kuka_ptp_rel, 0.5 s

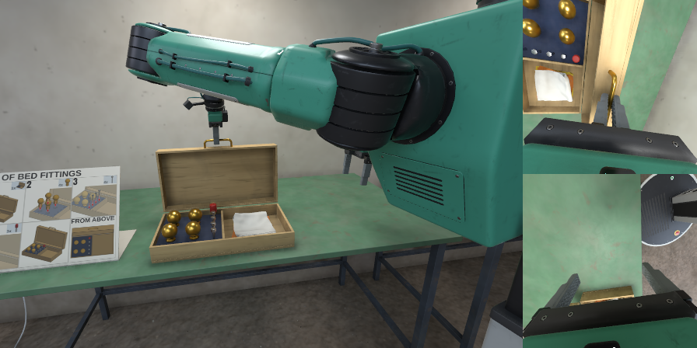R joints 98 38 -109 125 85 -69 10, 448 -104 212, 3 10 -99, -97 23 -1, 110. L joints 107 39 -112 75 99 -69 -68, 757 294 320, 24 -4 -97, 94 -22 25, 8. Torso joints 721. Base. Camera -212 520 494, 88 -37 -30, -39 -92 -2

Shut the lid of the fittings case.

R: PTP_REL {A1 -0.03, A2 -0.03, A3 -0.01, A4 -0.08, A5 0.01, A6 0.01, A7 -0.05}
L: PTP_REL {A1 2.77, A2 9.29, A3 -0.92, A4 15.37, A5 -6.87, A6 4.82, A7 7.51}
L: GRIP(7.8)
